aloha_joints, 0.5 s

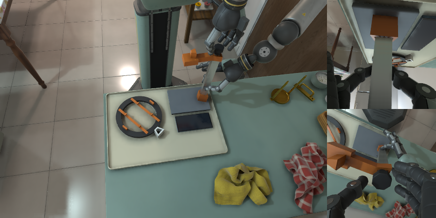R joints 139 4 -108 108 -58 41 88, 402 56 325, 0 1 -100, -34 94 1, 45, tips 0 -32 145, 23 29 147, 0 31 147, -23 29 147. L joints 87 57 -109 123 -33 15 -33, 403 60 123, -10 -73 -68, 99 -13 -1, 16, tips 0 18 144, 23 -87 142, 0 -16 146, -23 -78 145. Torso joints 735. Base. Camera 827 -274 806, -46 17 -87, 28 96 4
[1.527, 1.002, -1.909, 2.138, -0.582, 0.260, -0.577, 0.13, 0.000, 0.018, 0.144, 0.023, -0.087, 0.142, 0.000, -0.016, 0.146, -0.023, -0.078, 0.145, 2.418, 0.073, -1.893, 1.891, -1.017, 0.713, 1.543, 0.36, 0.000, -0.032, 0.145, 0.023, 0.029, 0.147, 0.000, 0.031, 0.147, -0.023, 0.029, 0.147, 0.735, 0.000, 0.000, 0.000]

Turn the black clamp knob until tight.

[1.529, 1.003, -1.909, 2.139, -0.583, 0.261, -0.576, 0.01, 0.000, 0.006, 0.139, 0.023, -0.089, 0.140, 0.000, 0.002, 0.138, -0.023, -0.078, 0.145, 2.529, 0.035, -2.015, 1.908, -0.826, 0.769, 0.551, 0.36, 0.000, -0.032, 0.145, 0.023, 0.029, 0.147, 0.000, 0.031, 0.147, -0.023, 0.030, 0.147, 0.735, 0.000, 0.000, 0.000]
